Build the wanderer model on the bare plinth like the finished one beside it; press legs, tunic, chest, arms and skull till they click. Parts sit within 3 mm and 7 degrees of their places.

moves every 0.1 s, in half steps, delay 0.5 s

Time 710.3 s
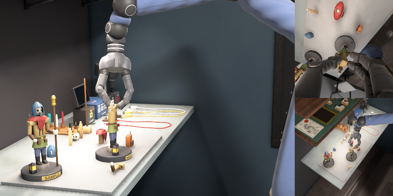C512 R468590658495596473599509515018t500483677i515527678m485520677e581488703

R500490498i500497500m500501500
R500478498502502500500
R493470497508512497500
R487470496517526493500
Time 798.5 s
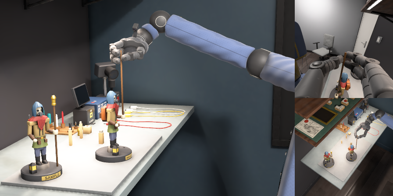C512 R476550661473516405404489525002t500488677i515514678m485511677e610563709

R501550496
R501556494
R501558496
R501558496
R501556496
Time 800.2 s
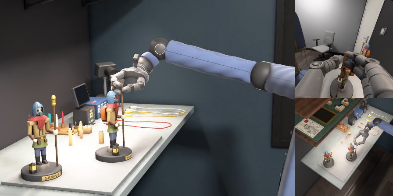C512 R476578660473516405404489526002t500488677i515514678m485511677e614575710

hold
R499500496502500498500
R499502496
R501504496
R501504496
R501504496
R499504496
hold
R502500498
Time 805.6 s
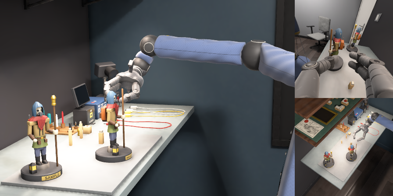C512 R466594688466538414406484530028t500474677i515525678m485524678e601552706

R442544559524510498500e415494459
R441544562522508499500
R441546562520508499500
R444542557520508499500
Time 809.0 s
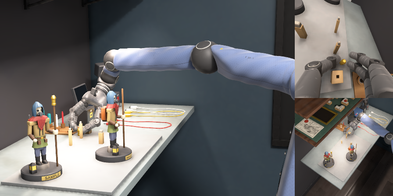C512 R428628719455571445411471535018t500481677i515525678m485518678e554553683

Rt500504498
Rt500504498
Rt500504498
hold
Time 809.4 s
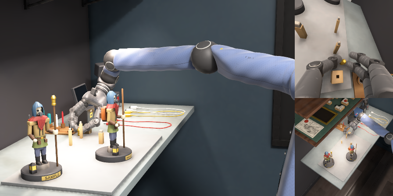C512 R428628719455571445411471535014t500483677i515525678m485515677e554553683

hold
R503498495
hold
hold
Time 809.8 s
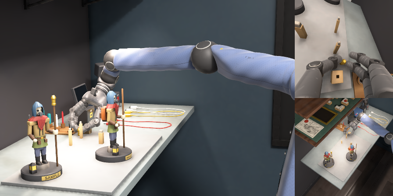C512 R428628719455571445411471535013t500484676i515525678m485515678e554553683

hold
R503482495
R507464493
R523438490
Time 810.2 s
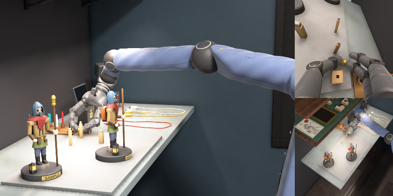C512 R428628719455571445411471535013t500484676i515525678m485516678e555553683

R540420486502502500500
R555410477e589448549
R563408464500502502500e607456552
R563410452500502502500
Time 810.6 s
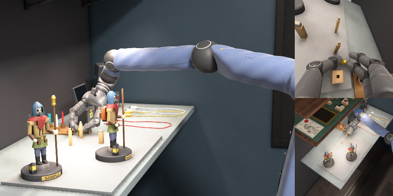C512 R428627719456571445411471535013t500484676i515525678m485516678e555552683

R558410444500502500500
R551414435502502500500
R548416430502502502500
R545416426500502502500
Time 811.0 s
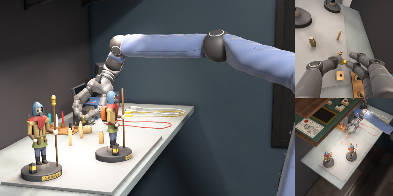C512 R435612716454571446411470536013t500484676i515525678m485516678e569541691

R545420424e561484513
R542426419500502500500e554484510
R541428415e556488510
R545434412500502502500
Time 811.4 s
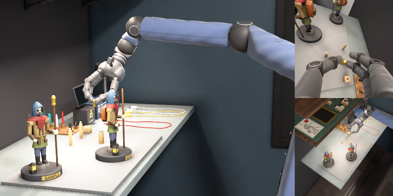C512 R448591704452571449413468538013t500484676i515525678m485516678e598535702

R547438412
R551448409500502500500
R553462409500502500500e548502507
R550484419500502502500
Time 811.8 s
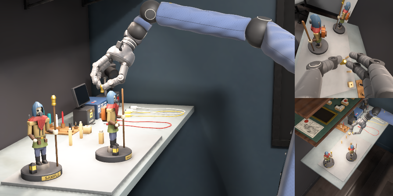C512 R458575688450571451414467540013t500484676i515525678m485516678e612531705

R541506437
R525522464
R511526482
R503518491500500500500
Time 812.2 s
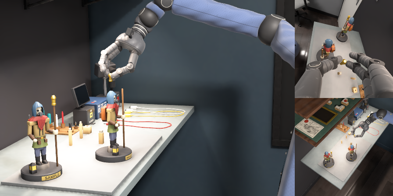C512 R467564672448571453416465541013t500484676i515525678m485516678e620531706

hold
hold
hold
hold
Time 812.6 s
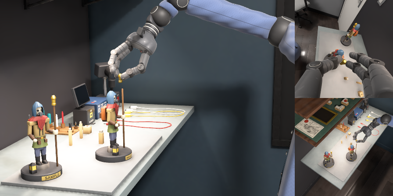C512 R476565659447571454417464542013t500484676i515525678m485516678e629534708

hold
R500498498
R498498498
hold
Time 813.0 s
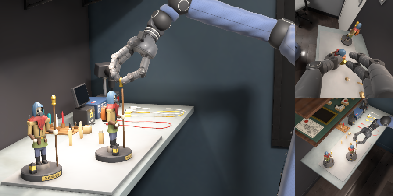C512 R476567659446571454417464542013t500484676i515525678m485516678e629535708

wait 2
R505498493
R507500491
R508500489
R507500491
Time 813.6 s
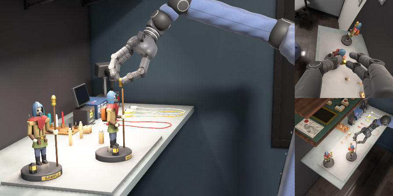C512 R476567659447571454417464542013t500484676i515525678m485516678e629535708

R503502493502500500500
R501504496
R501504496
R502504498
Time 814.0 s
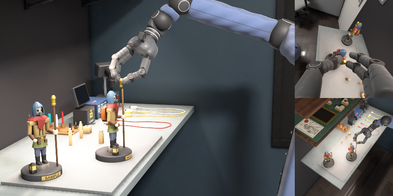C512 R476567658446571454417464542013t500484676i515525678m485516678e629535708

R500504498
R500502498
R501500496
R501498496
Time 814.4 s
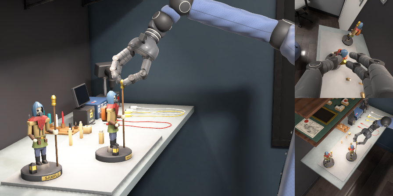C512 R477569657447571455417464542013t500484676i515525678m485516678e630536709

hold
hold
R500504498500500502500
R500510498e506506501
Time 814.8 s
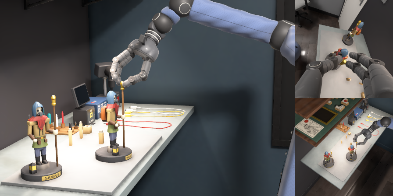C512 R477570657447571455417464542013t500484676i515525678m485516678e630536709

R502510498
R501506496
hold
hold
hold
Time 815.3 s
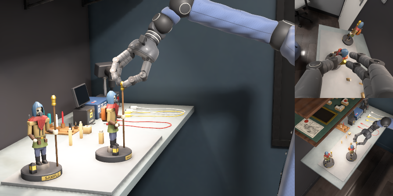C512 R477571657446571455417463542013t500484676i515525678m485516678e630537709

Rt500500501m500498499
Rt500499500m500499500
Rt500499500i500502500m500501500
Rt500497499i500503500m500503500
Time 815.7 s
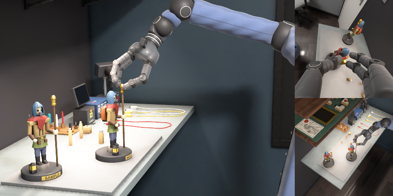C512 R477572657446571455417463542013t500485676i515525678m485516678e631537709

Rt500496500i500505500m500504500
Rt500490500i500507500m500509500
Ri500503500
Ri500499500
Rt500497500i500495500
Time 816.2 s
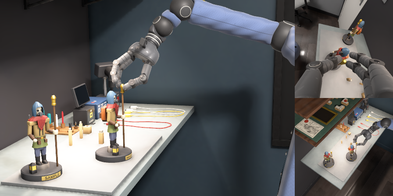C512 R477572657446571455417463542015t500483676i515525678m485517678e631537709

Ri500496500
R502494498
R506490501
R511484504
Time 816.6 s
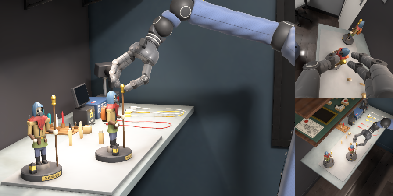C512 R477572657446571455417463542031t500474676i515531678m485525678e631537709

R515480508
R515478508
R513480508
R509484505
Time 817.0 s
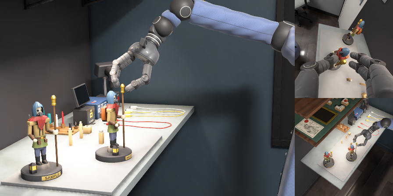C512 R477572658446571455417463542031t500472676i515527678m485526678e631537709

hold
hold
hold
R506488501t500492500i500507500m500508500
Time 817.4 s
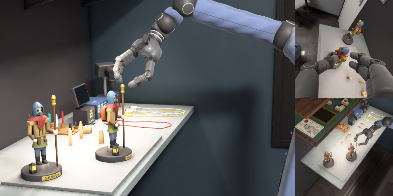C512 R480568660446571455417463542031t500472676i515527678m485526678e634536709

R517478507
R536462509
R554448508e544488497
R569438503e556484495
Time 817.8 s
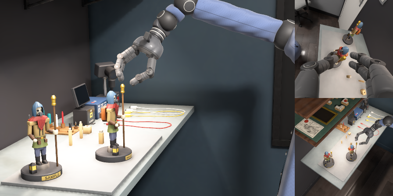C512 R481567661446571455417463542031t500472676i515527678m485526678e634536709

R577434500e560488495
R574438497e556494495
R564446498e546494495
R546462497
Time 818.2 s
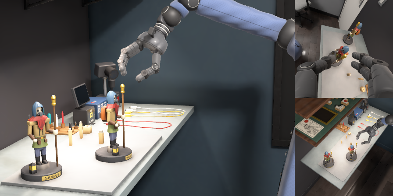C512 R488560663446571455417463542046t500465676i515533678m485534678e640534709

R528474498
R514486496
R504494497
hold
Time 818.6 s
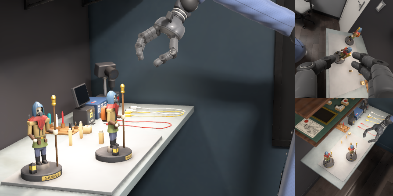C512 R503548664445571455417463542047t500464676i515534678m485534678e652532707

hold
hold
hold
hold
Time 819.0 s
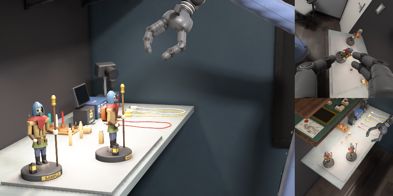C512 R507545664446571455417463542047t500464676i515534678m485534678e654531707

hold
hold
hold
hold
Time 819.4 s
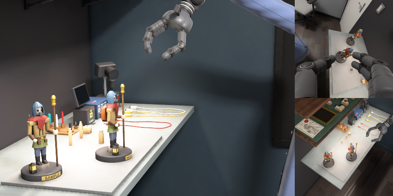C512 R507545664446571455417463542047t500464676i515534678m485534678e654531707

hold
hold
hold
hold
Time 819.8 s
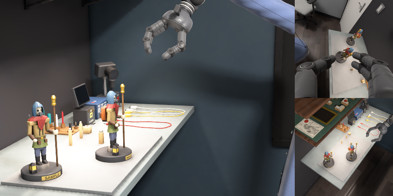C512 R507545664446571455417463542047t500464676i515534678m485534678e654531707

done
